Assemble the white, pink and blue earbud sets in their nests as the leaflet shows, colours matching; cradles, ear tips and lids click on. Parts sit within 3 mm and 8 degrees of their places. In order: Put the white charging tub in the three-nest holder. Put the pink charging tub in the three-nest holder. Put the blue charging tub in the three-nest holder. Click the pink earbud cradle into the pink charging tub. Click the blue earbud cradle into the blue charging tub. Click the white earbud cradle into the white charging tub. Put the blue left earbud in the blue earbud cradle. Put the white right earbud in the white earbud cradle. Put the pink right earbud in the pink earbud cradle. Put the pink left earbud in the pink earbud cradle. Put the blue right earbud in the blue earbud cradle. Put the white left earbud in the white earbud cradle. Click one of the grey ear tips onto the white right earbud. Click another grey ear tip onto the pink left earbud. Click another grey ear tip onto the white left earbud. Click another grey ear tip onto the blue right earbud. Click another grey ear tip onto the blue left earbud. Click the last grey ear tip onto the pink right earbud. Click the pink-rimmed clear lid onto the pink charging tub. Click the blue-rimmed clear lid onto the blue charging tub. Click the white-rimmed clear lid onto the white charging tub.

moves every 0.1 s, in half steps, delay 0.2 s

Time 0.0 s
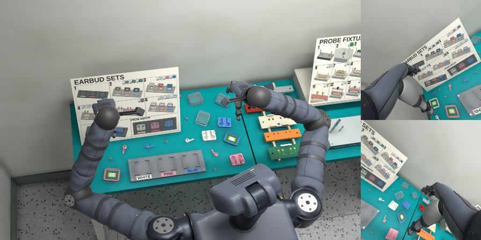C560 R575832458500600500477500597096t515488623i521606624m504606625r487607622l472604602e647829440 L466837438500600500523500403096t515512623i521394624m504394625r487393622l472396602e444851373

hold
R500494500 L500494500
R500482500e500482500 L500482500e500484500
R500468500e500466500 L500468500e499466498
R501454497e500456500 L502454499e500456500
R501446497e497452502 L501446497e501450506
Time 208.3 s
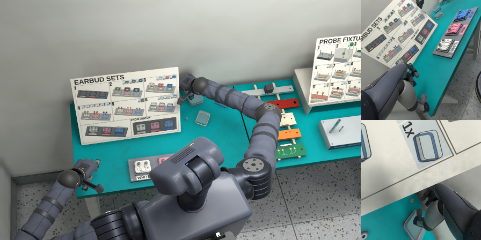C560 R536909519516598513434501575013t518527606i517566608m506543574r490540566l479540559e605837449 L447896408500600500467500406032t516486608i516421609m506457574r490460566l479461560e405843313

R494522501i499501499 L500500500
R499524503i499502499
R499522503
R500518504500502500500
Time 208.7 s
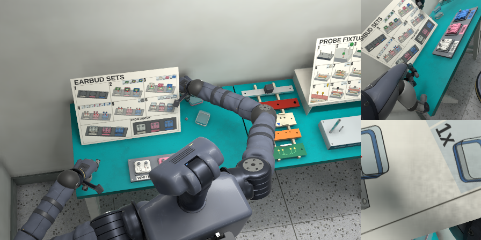C560 R534913519516598514434500575012t518527606i517565607m506543574r490540566l479540559e602839448 L447896408500600500467500406032t516486608i516421609m506457574r490460566l479461560e405843313

R500512504
R502508503i499502501
Ri499503501
hold
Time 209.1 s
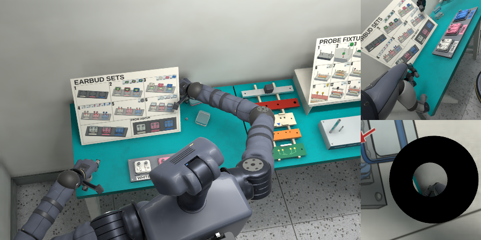C560 R533916519516598514434499575013t518527606i517566607m506543574r490540566l479540559e601840448 L447896408500600500467500406032t516486608i516421609m506457574r490460566l479461560e405843313

hold
R503500505t500508500i500496501
R504498507t500510500
Rt500506500i501495500
Rt500500499i501495500
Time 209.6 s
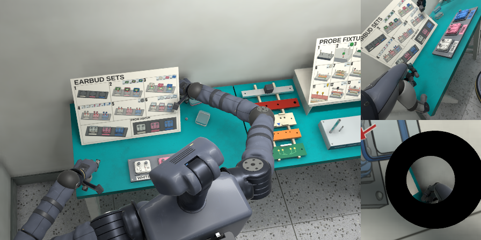C560 R533916519516598514434500575008t518531607i517564608m506543574r490540566l479540559e601841448 L447896408500600500467500406032t516486608i516421609m506457574r490460566l479461560e405843313

Rt500498500i501495500
Rt500499500
R502500499t500503501
Rt500500499i500499499
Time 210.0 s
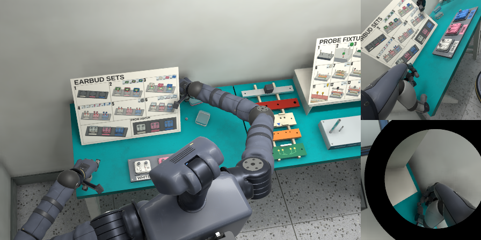C560 R534916519516598514435500576002t518533606i519558608m506543574r490540566l479540559e601840448 L447896408500600500467500406032t516486608i516421609m506457574r490460566l479461560e405843313

Rt500502499i500497499m500500498r500500498l500500499
R500500500m500500497r500500497l500500498
Rm500500497l500500497
Rm500500497r500500497
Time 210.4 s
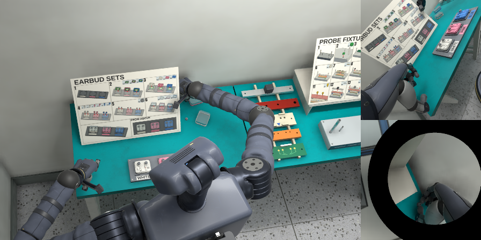C560 R534916519516598513435500576000t517535606i519557608m507543573r490540565l478540559e601840448 L447896408500600500467500406032t516486608i516421609m506457574r490460566l479461560e405843313

Rt500502499i500497499r500501498l501500498
Rm500500498r500501498
R500500500
R500494500
R500486500
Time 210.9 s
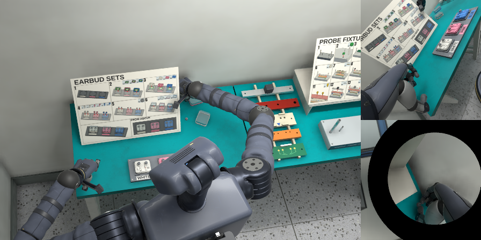C560 R534916519516598513435500576000t517535606i519556608m507543569r490541561l479540555e601840448 L447896408500600500467500406032t516486608i516421609m506457574r490460566l479461560e405843313

R504476500
R509468500e518478504
R523466501i500498499
R537470500t500502500m500500501
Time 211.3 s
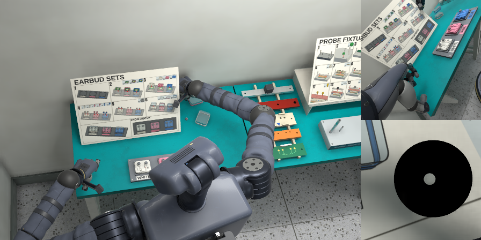C560 R535912519516598514435500576000t517534606i519555608m507543569r490541561l479540555e604837449 L447896408500600500467500406032t516486608i516421609m506457574r490460566l479461560e405843313

R528482500t500501500r500500501l500500501
Ri500499499
hold
Rm500500501r500500501
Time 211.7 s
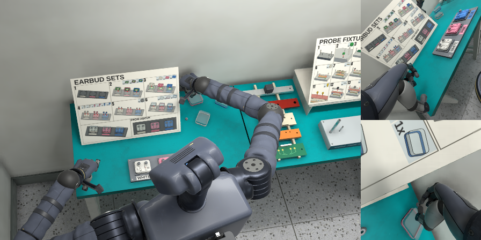C560 R540907519516598514435500576000t517534607i519555608m507543569r490541562l479540556e609835448 L447896408500600500467500406032t516486608i516421609m506457574r490460566l479461560e405843313

Rl500500501
Rt500502499i500498499
hold
Rr500500499l501500499
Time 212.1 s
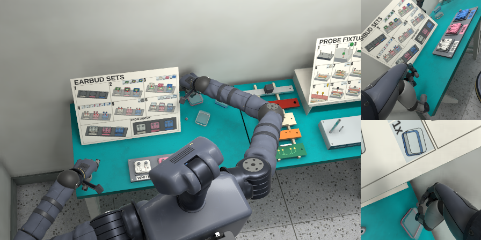C560 R540907519516598513435500576000t517534607i519555608m507543570r490541563l479540556e609835448 L447896408500600500467500406032t516486608i516421609m506457574r490460566l479461560e405843313

hold
Rm500500499
R500498496
R499498482
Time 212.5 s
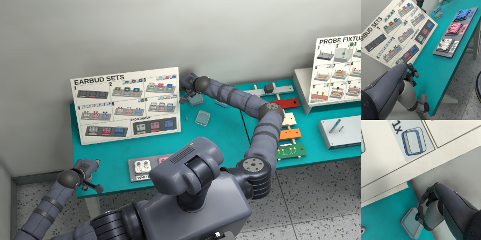C560 R540907519516598513435500576000t517535606i519555608m507543570r490541562l479540556e609835448 L447896408500600500467500406032t516486608i516421609m506457574r490460566l479461560e405843313

R498502464
R498508451
R497514446
R496522452
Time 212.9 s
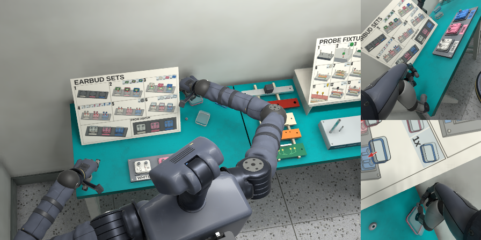C560 R539907513516598514435500576000t517535606i519555608m507543569r490541562l479540556e612835446 L447896408500600500467500406032t516486608i516421609m506457574r490460566l479461560e405843313

R496528461
R498526476
R499522489
R500516496
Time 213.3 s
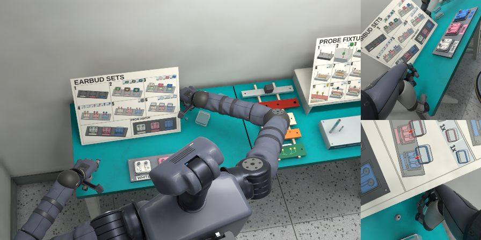C560 R539913504516598514435500576000t517535606i519555608m507543569r490541562l479540556e614839444 L447896408500600500467500406032t516486608i516421609m506457574r490460566l479461560e405843313

R500510500
R500506500
hold
hold
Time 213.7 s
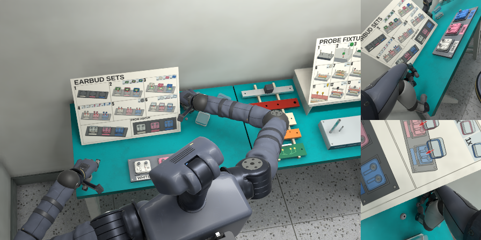C560 R539915504516598513435500576000t517535606i519555608m507543569r490541562l479540556e614840444 L447896408500600500467500406032t516486608i516421609m506457574r490460566l479461560e405843313

hold
Ri500499500
Rt500501500i500499500
Rt500498500i500502500
Rt500497500i500503500
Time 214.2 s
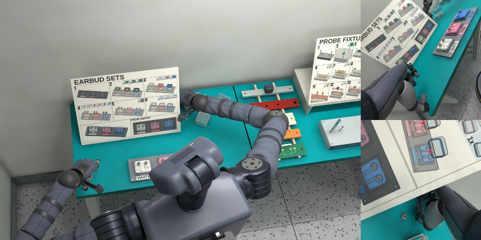C560 R539915504516598513435500576000t517535606i519556608m507543569r490541562l479540556e614840444 L447896408500600500467500406032t516486608i516421609m506457574r490460566l479461560e405843313

Rt500495501i499506500
Rt500496500i499507500m500500502r500500502l500500502
Ri499506500m500500504
Rr500500502
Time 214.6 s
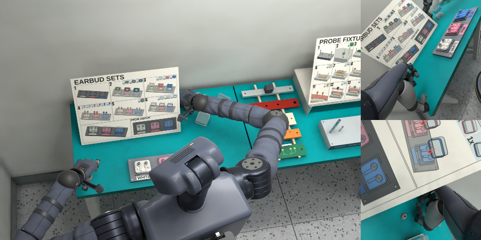C560 R539915504516598513435500576006t517531607i518560608m507543569r490541562l479540556e614840444 L447896408500600500467500406032t516486608i516421609m506457574r490460566l479461560e405843313

Rm499500503r500500502l500500502
hold
Rr500500502
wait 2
R500498500
hold
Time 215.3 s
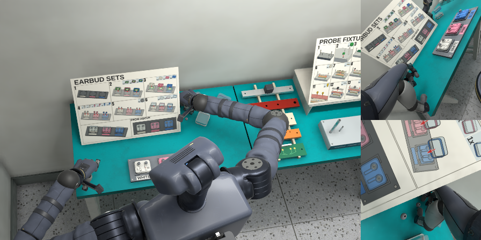C560 R539915504516598513435500576009t517529606i518565608m506543574r490540566l479540559e614840444 L447896408500600500467500406032t516486608i516421609m506457574r490460566l479461560e405843313

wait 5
R499502498
R498504497
R498504497
R498504497
R499504498
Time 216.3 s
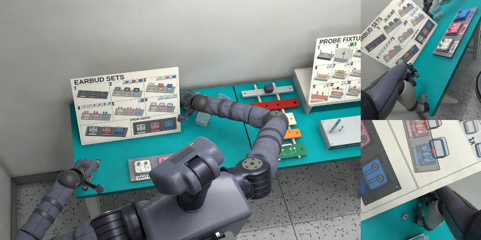C560 R538916503516598513435500576009t517529606i518565608m506543574r490540566l479540559e614840444 L447896408500600500467500406032t516486608i516421609m506457574r490460566l479461560e405843313

R500504500
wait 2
R501500497t500504500i500496500
R501498497t500505500
Ri500495500
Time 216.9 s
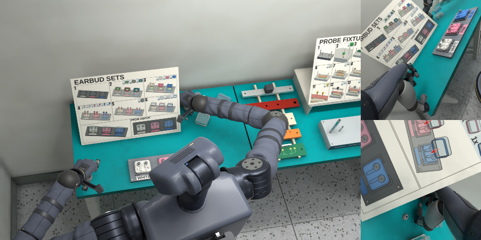C560 R538916503516598514435500576009t517529606i518564607m506543574r490540566l479540559e614840443 L447896408500600500467500406032t516486608i516421609m506457574r490460566l479461560e405843313

R500498500i500495500
hold
Rt500501500i500497500
Rt500502500
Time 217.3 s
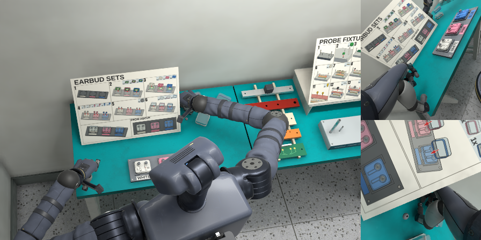C560 R538916503516598513435500576002t517534606i518560608m506543574r490540566l479540559e614840443 L447896408500600500467500406032t516486608i516421609m506457574r490460566l479461560e405843313

Rt500498500
Rt501500499i501497499m500501499r500500498l500500499
Rm500500497r500500497l500500498
Rt500502499l500500497
